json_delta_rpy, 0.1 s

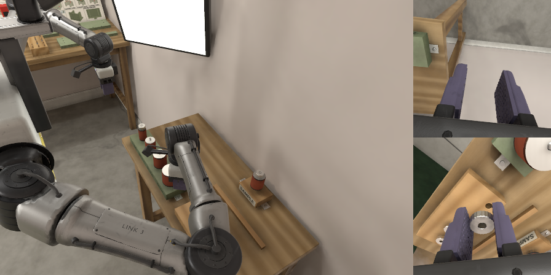R 397 -200 143, 0 0 -100, 62 79 0, 26. L 349 310 188, 0 0 -100, 7 100 0, 35. Base. Camera 131 -699 842, 42 61 -67, 85 -53 6

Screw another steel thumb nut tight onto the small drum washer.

{"right": {"position": {"x": 1.4, "y": 24.0, "z": 1.6}, "rotation": {"roll": 0.0, "pitch": 0.0, "yaw": 2.9}, "grip": 0.17}}
